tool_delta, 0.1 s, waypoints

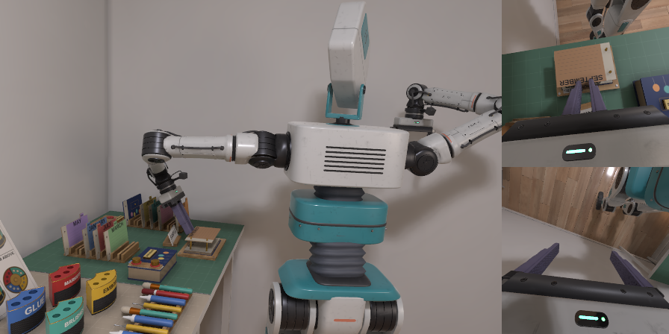R 601 186 1358, 0 100 0, -100 0 -7, 128. L -204 492 1332, 50 87 -7, -14 0 -99, 18. Base. Camera 561, 1 17 98, 100 -6 0

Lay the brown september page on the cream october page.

R500499500 L498500503500499500482 B500500500
